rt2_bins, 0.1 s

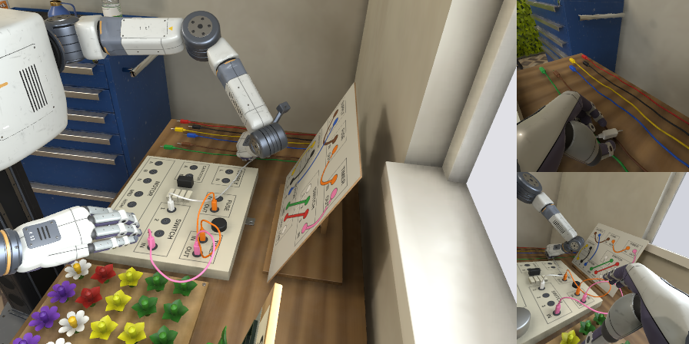R 463 -207 187, 4 56 -83, 67 60 44, 96, tips 15 -12 123, 21 106 124, 4 106 125, -13 107 122, -28 104 102. L 546 371 21, 15 60 -79, 97 -25 0, 14, tips 15 -26 125, 15 -67 125, 6 -43 74, -10 -40 66, -22 -39 59. Base. Camera 850 -546 661, -26 76 -60, 94 34 2

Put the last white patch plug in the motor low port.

0 128 128 128 128 128 128 0 128 128 128 128 128 128 128 128 128 128 128 128 128 128 128 128 128 127 128 128 128 231 128 124 128 128 131 128 128 128 128 128 128 128 128 128 128 128 128 128
